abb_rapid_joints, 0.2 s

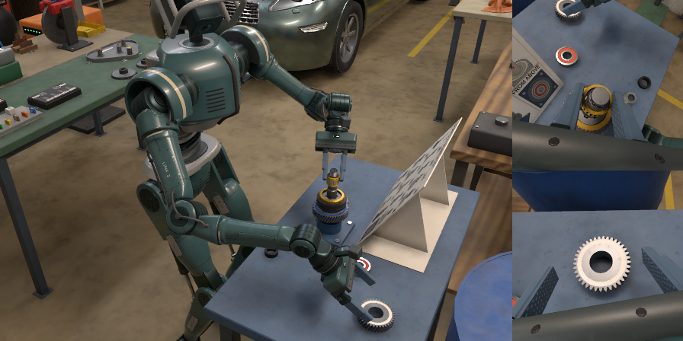R joints 41 29 -29 67 -136 49 -6, 688 -280 868, 70 20 -68, 27 -96 0, 106. L joints 48 23 -47 106 -118 75 -9, 482 -24 993, 26 -66 -71, -93 -36 0, 34. Torso joints 415. Base. Camera 894 -1123 1756, -43 72 -54, 86 51 -1
T_ROB_R: MoveAbsJ [41.0,28.5,-28.6,66.6,-136.4,49.3,-5.9], vmax, fine, tool0;
T_ROB_R: g_MoveTo 106.4;
T_ROB_L: MoveAbsJ [48.0,22.5,-46.6,106.2,-118.4,74.5,-8.6], vmax, fine, tool0;
T_ROB_L: g_MoveTo 33.9;
Set_torso [415.1];
Set_base [0.0,0.0,0.0];

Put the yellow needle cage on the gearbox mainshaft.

T_ROB_L: MoveAbsJ [46.6,22.8,-47.3,105.8,-119.2,73.0,-9.6], vmax, fine, tool0;
T_ROB_L: g_MoveTo 29.7;
Set_base [0.0,0.1,0.0];
